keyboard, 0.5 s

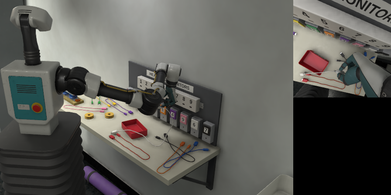R 80 765 1603, -67 71 -23, 63 70 33, 1, tips 16 35 124, 17 57 125, 7 45 63, -10 43 56, -22 42 51. Base. Camera 1829, 0 41 91, 100 -1 0

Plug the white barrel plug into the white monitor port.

> a40 r43 w9 i9 q10 j16 x1 thumb 0 0 -1 index -1 0 -1
